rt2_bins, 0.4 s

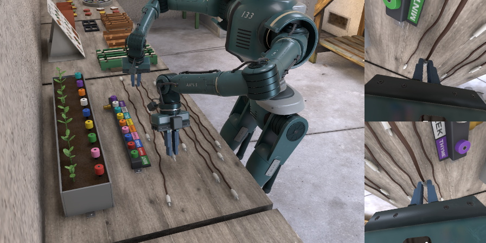R 459 -245 77, 1 -30 -96, 99 -15 5, 11. L 457 279 75, 5 31 -95, -97 -21 -13, 11. Base. Camera 729 1196 744, -27 -82 -51, -95 31 0

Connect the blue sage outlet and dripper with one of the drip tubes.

0 129 134 134 179 114 115 254 128 122 131 79 101 150 255 128 128 128
